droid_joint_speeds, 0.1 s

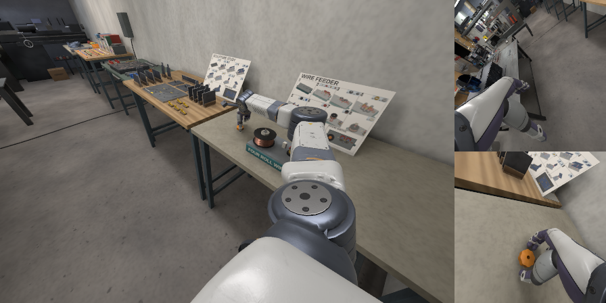R joints 66 78 -71 56 64 -54 43, 511 -773 22, 0 0 -100, 55 -84 0, 53, tips 15 13 124, 24 81 125, 6 81 126, -10 40 66, -21 39 60. L joints 154 38 -110 51 108 -100 11, 515 366 574, 0 0 -100, -100 0 0, 96, tips 15 12 123, 21 -106 124, 4 -106 125, -13 -107 122, -28 -104 102. Torso joints 634. Base. Head -55 40. Camera 100 -69 506, 45 -63 -64, -81 -58 0

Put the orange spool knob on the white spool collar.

[0.16, 0.01, -0.26, 0.00, 0.07, 0.06, 0.04, 0.44, 0.000, 0.000, 0.000, 0.000, 0.000, 0.000, 0.000, 0.000, 0.000, 0.000, 0.000, 0.000, 0.000, 0.000, 0.000, 0.00, 0.00, 0.00, 0.00, 0.00, 0.00, 0.00, 0.00, 0.000, 0.000, 0.000, 0.000, 0.000, 0.000, 0.000, 0.000, 0.000, 0.000, 0.000, 0.000, 0.000, 0.000, 0.000, 0.001, 0.000, 0.000, 0.00, 0.00, 0.00]
